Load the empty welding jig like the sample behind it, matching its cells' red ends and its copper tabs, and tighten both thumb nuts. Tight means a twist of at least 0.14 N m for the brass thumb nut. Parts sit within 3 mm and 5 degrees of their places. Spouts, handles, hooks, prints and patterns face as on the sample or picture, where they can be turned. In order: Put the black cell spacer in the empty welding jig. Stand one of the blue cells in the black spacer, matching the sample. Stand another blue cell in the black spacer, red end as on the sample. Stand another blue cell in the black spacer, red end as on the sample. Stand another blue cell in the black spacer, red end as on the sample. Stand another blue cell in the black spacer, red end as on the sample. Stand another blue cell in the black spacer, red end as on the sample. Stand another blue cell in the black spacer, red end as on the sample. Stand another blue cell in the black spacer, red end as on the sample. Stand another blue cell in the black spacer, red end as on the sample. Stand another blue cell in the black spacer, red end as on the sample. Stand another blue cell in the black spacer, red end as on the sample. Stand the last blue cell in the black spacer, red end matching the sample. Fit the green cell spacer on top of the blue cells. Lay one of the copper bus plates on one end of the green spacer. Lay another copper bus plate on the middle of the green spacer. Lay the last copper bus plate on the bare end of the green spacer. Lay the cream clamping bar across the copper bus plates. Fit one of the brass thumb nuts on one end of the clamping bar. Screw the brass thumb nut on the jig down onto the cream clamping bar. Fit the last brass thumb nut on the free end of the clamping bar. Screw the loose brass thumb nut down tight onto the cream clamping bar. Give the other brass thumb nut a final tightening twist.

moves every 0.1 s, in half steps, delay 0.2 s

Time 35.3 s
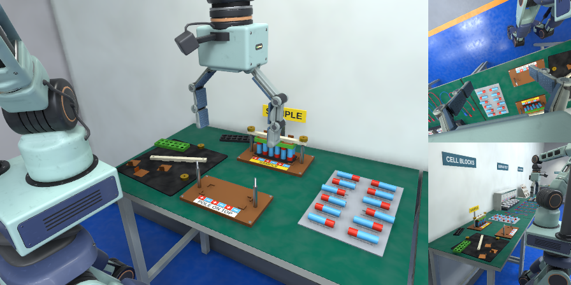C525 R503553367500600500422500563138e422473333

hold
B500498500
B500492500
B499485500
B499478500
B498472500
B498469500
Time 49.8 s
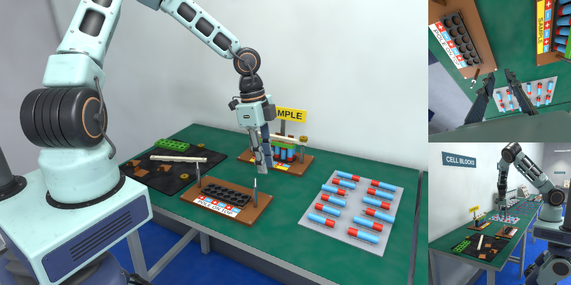C525 R533603425520597485559500581029e447485438

R615524481481502472500
R603534467479502468500
R583542459479502468500
R549542458480502470500
R522536464484502477500
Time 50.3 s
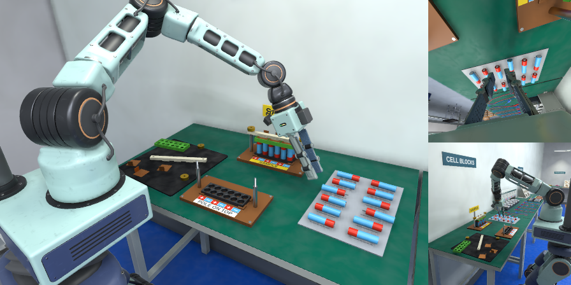C525 R560609419540587469560501580029e455503448

R503526479491500487500
R499518491496500493500
hold
R499502498
hold
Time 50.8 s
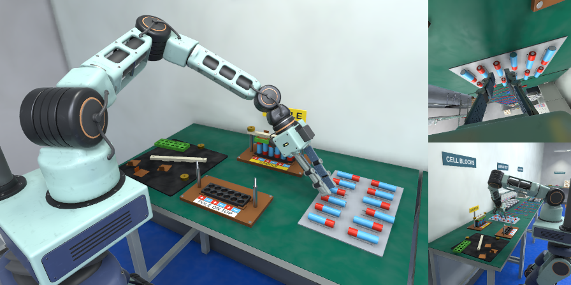C525 R564616413551577460561500579029e454519455

hold
hold
R499510498
R501520497501502502500
R502522499
R500520500
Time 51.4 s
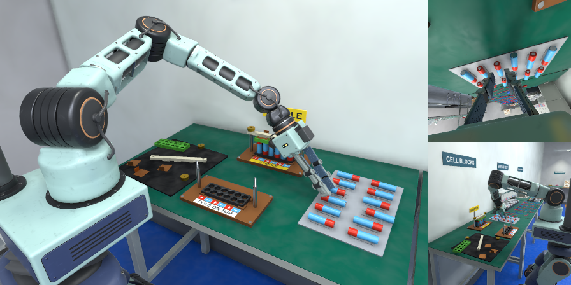C525 R564617413551577460561500579029e454520455

R498514501
R500508500
hold
hold
R500498500502500499471
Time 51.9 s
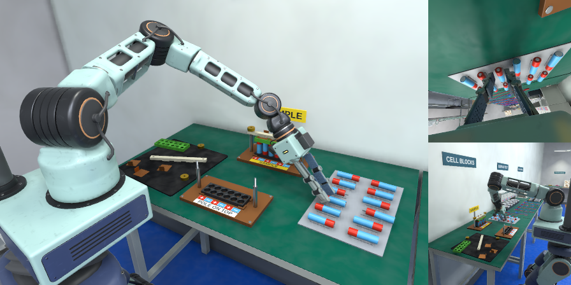C525 R564622413550577460562500578029e455523455

hold
R500500500500500500500
hold
hold
hold
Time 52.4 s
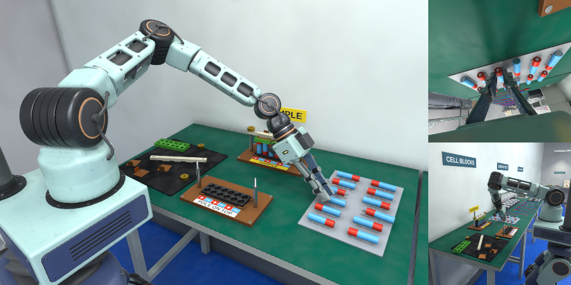C525 R564621413550577461562500578017e455522455

hold
hold
R500492500
R497480499502498503500
R488464501508496509500
R475456502514496517500
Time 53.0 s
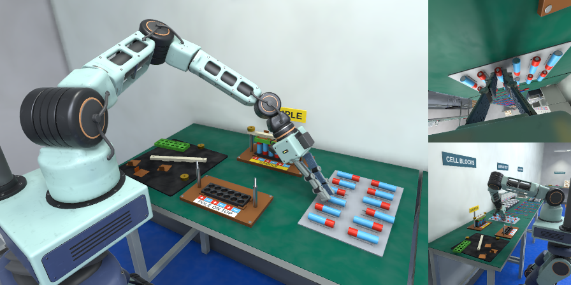C525 R564620413550577461562500579016e455522455

R452452503520494530500e519384442
R431452508526490538500e520372422
R419456509529488540500e519382413
R413464510529488543500e518406416
R408472514527490544500
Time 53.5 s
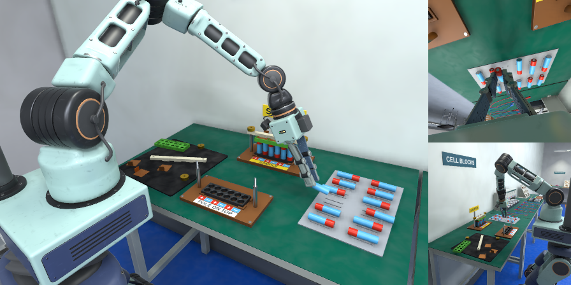C525 R552608414532592479556499583016e459495442

R408476514526490545500
R405480513524488547500
R405486513524488547500
R402490515525488548500
R405494516523488549500
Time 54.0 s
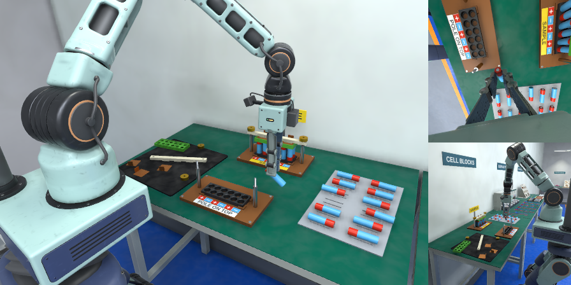C525 R527601418493600504547499588016e463476423

R407500516521488549500
R410508517521488549500
R412516516519488550500e558550507
R419520516518490548500e560560515
R437528513515492540500
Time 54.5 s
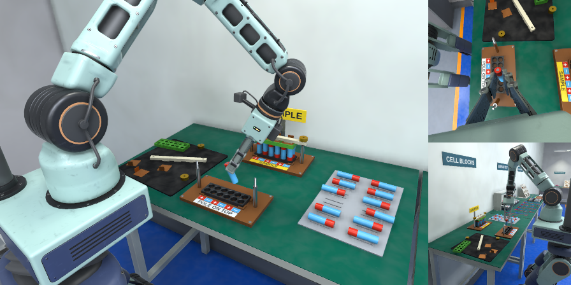C525 R502601422450584521537499593016e474478416

R456530510511494531500
R474526505505496518500
R488518503502498506500
R496510501
hold
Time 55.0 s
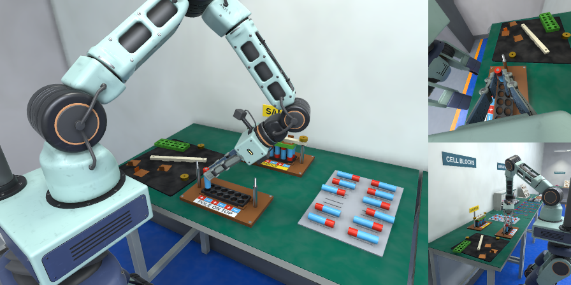C525 R489608425427564524531499595016e487493419

hold
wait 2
R500502500
R500506500
R500508500
R502510499
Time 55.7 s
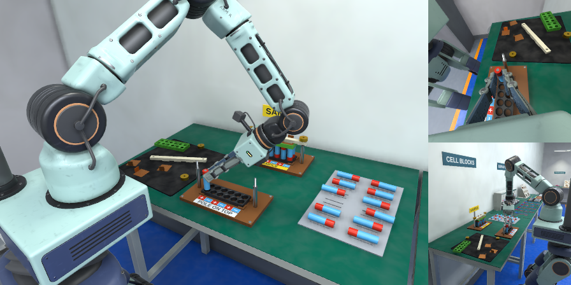C525 R489608425427564524531499595016e487493420

R500512500
R500512500
R500508500
hold
hold
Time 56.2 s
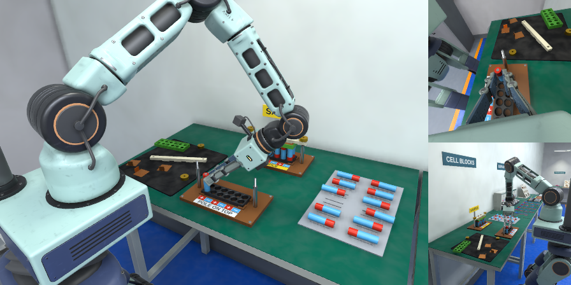C525 R489611425427564524531500595016e489495420

R500500500
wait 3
R500500500500500500510
R500500500500500500506
hold
hold
R503498501
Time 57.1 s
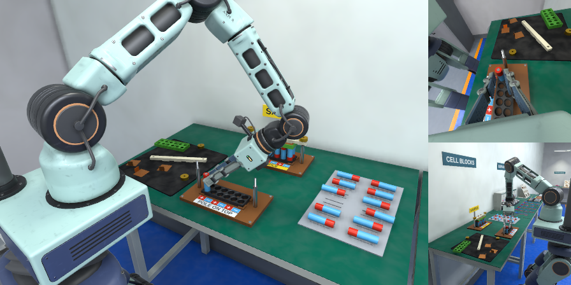C525 R489611425427564524531499595023e489496420

R511490498
R524484496499502496500
R543484495496504486500
R565486500492506477506
R590492502488508467500
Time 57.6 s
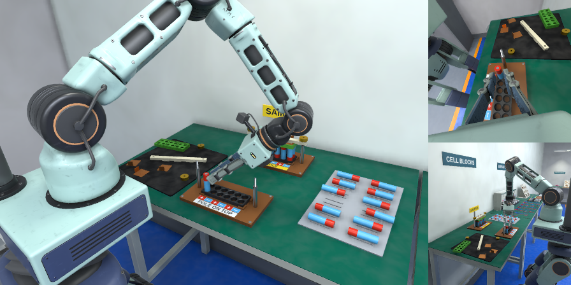C525 R493609424429566525532499595023e489494419

R609496504483512461500
R614500505481514457500
R615502507482512455500e472492523
R617504509480512456500
R615506510478512457500
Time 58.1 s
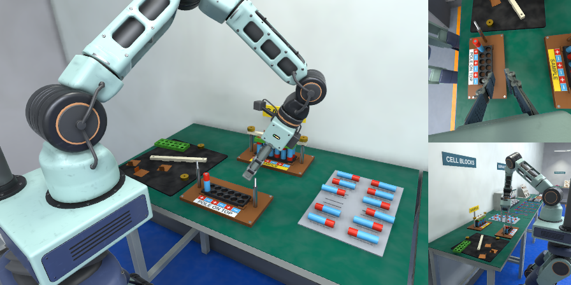C525 R520607425458589519541500591029e483489419

R618508510477512455500
R618508510475514456500
R618510510475514456500
R616514511474512457500
R613516511472512458500e490580560
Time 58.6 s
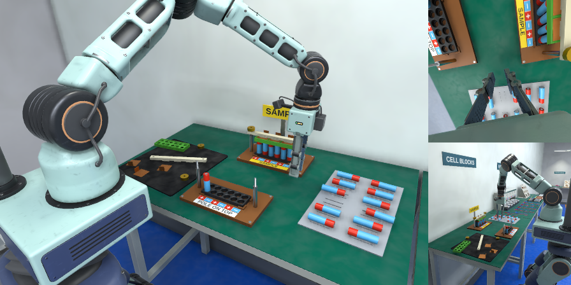C525 R555609428501600499553500585029e478495431

R603518513474512462500e492588556
R582522510479510468500e492580542
R555522507486506476500e496564529
R526522502493502486500
R507518500
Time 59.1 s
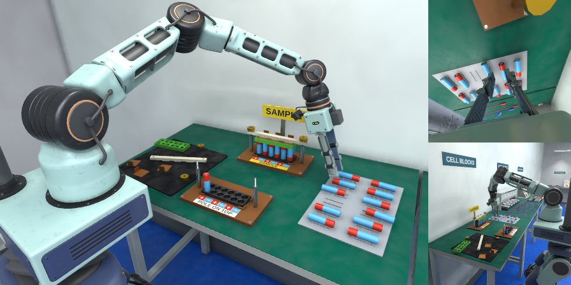C525 R579614431530593477561500579029e477516443

R502510499499500498500
R500504500
hold
hold
hold
R500510500
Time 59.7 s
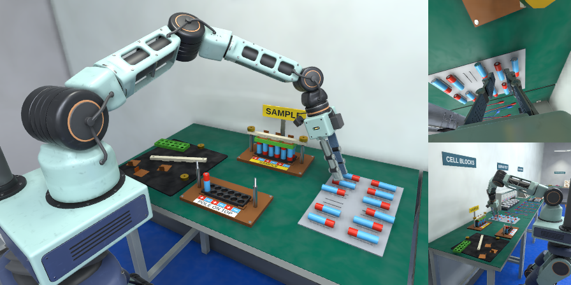C525 R580617431532592476561500579029e477519444

R500520500
R500522500
R500518500
R500512500
R500506500
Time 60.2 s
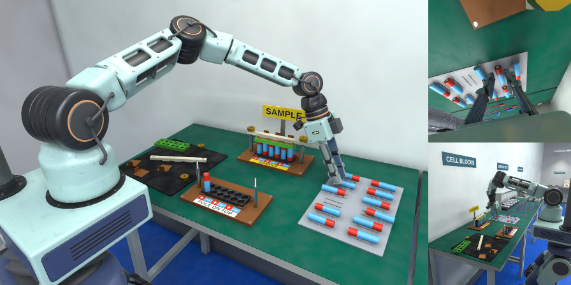C525 R580620431532592476561500579029e477521444

hold
R499500498500502500471
hold
hold
hold
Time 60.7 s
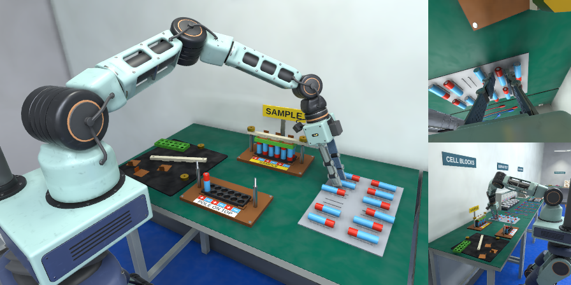C525 R580622431532592475562500579020e478522444

hold
hold
hold
hold
R500490500501498502500
R496478501502496503500
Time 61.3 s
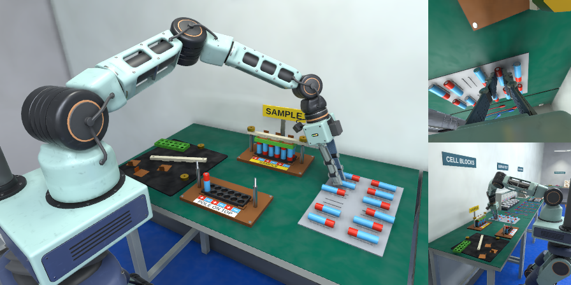C525 R580622431532592475562500579016e478522444

R484464498507494510500
R467458498513488520500
R441456494521482532500
R417454495525476541500
R402458498526472545500
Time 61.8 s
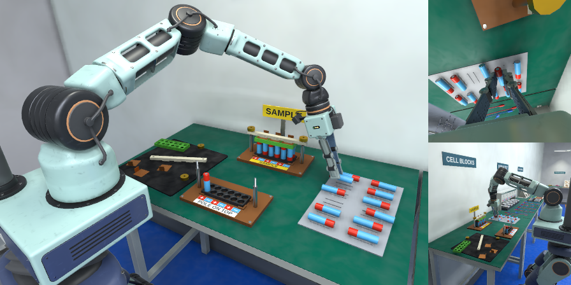C525 R577615431526595482557500582016e478512440

R395466498522472548500
R393474499519474550500e518472459
R392480500517474551500e522488468
R391484503515474550500e524500474
R390488501513472552500e523512484
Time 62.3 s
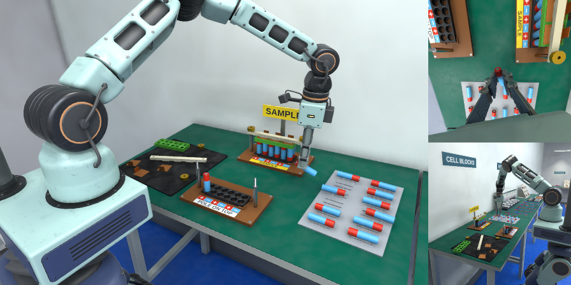C525 R551604430487599505536500593016e482494426

R390492501510472551500
R391496503508474552500
R392502505504472553500
R395508508502472554500
R400514509500474553500
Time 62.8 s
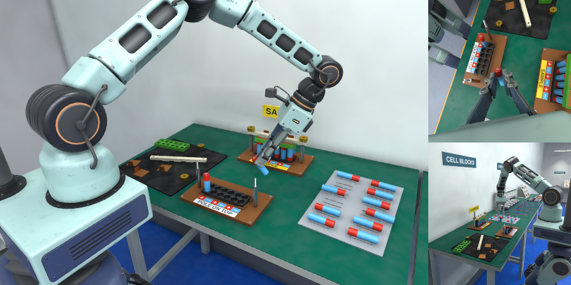C525 R521601430443582507511499599016e487496422

R408520506496474551500
R427528503496478541500
R449532503497484531500
R471524500498492518500
R486518500e501526512
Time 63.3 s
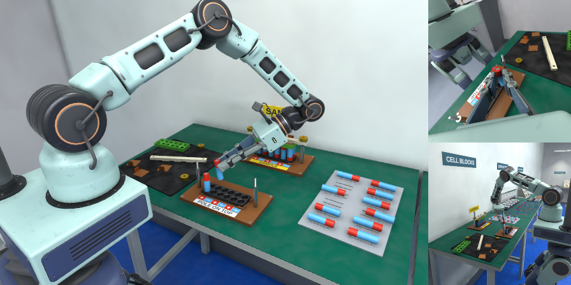C525 R496605432413548488486500599016e493513428

R496510501500500500500
hold
hold
hold
hold
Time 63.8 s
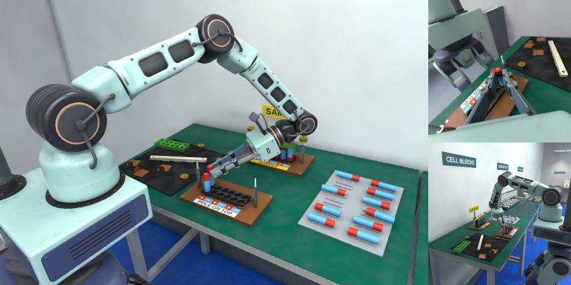C525 R492610432410541484483499598016e493520430

R500502500
R500506500499498503500
R500510500
R500510500500500500500
R500510500
R500510500
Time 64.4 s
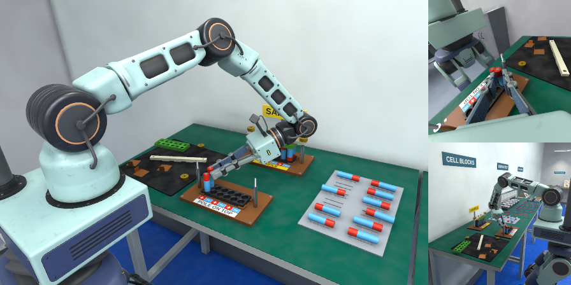C525 R492611432410540483482499598016e494522430

R502510499
hold
hold
R500500500
hold
hold
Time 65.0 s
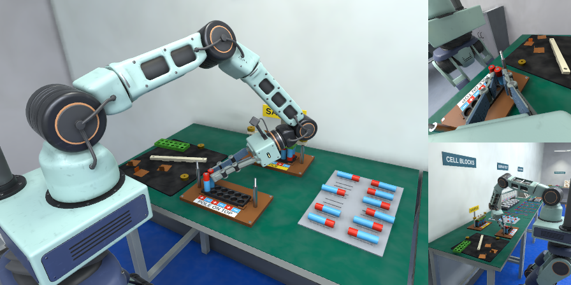C525 R492613432410540484482499598016e494523430

hold
R500500500500500500510
R500500500500500500506
hold
hold
R500498500
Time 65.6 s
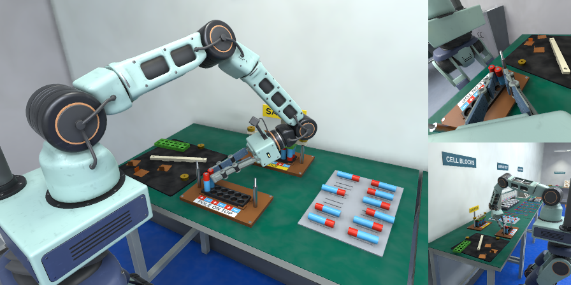C525 R492613432410540484482499598023e494523430

R506490501500498500500
R514482503500494500500
R526472502501484497500
R538468499501472494506
R559468494504458492500
R574474492504448492500
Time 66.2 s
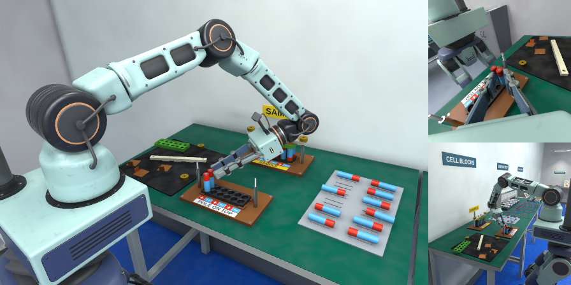C525 R496608432412542476473499596023e493522431

R583482488505442489500e502522506
R587490485506442491500e505520497
R590496480507442493500
R592502479509442492500
R592506479509442492500
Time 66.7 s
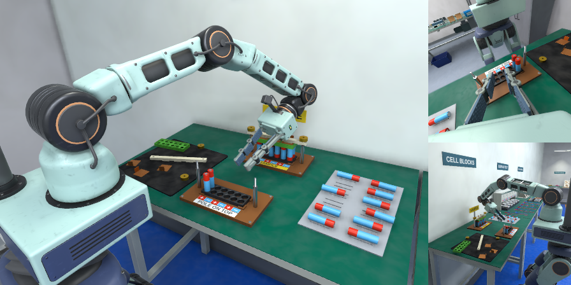C525 R518603429438551441430499572029e493528432

R593508476510442493500
R594512475511440495500
R593512474511440495500
R595514473512440497500
R593516474512440499500
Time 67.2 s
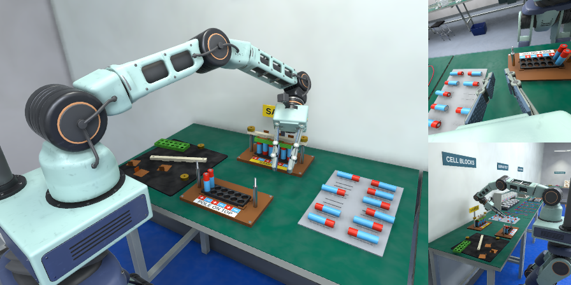C525 R543605423479560423403499525029e490524435

R593518474512440499500
R595518473513438501500
R591518470514438503500
R588520470512438504500
R585522472512438504500
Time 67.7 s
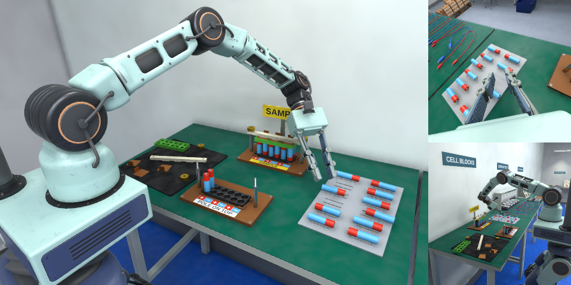C525 R566609416517568428403499476029e488514433

R579524474512440507500
R559522477509448506500
R538520484508460504500
R519518492507474503500
R507514496503488501500
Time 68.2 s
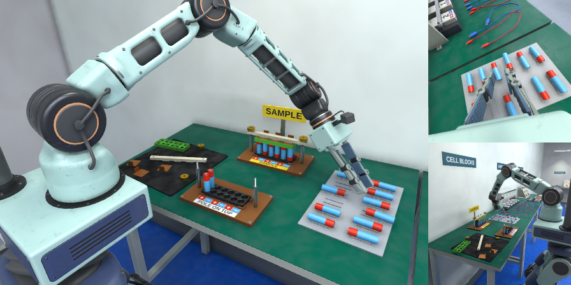C525 R588614409546575453429499429029e491504424

R502508499500496500500
R500504500500498500500
hold
hold
hold
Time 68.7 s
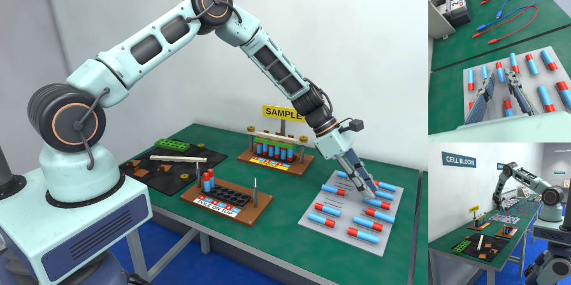C525 R591617408551577461439500421029e492503422

R500510500
R501518497
R501520497
R500518500
R499512503
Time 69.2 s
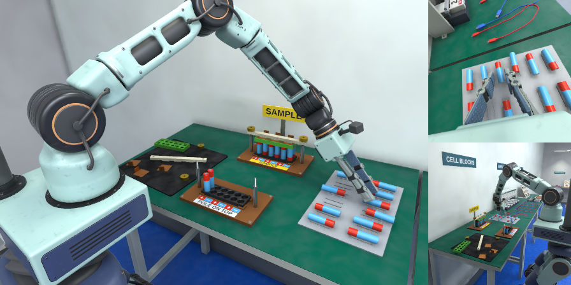C525 R591619408551577461439500421029e493504422

R501506502
hold
R500502500
R500502500500500500471
hold
